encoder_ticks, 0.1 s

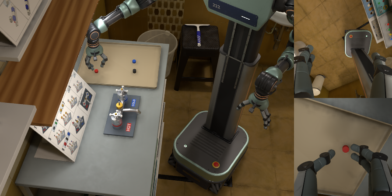R joints 5 45 60 47 -74 19, 391 -595 912, 0 0 -100, 76 -65 0, 35, tips 0 -27 145, 12 25 147, -12 26 147. L joints -32 6 130 7 -98 91, 243 248 971, -1 -2 -100, -7 -100 2, 126, tips 0 75 145, 12 -74 147, -12 -74 147. Torso joints 928. Base. Camera 1306 462 2244, -51 -40 -76, -61 79 -1
2108,2558,2728,2582,1208,2260,35,0,-27,145,12,25,147,-12,26,147,1688,2122,3525,2124,929,3079,126,0,75,145,12,-74,147,-12,-74,147,928,0,0,2048

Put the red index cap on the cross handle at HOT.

2134,2550,2669,2572,1226,2264,35,0,-26,145,12,25,147,-12,25,147,1688,2122,3525,2124,929,3079,126,0,75,145,12,-74,147,-12,-74,147,928,0,0,2048
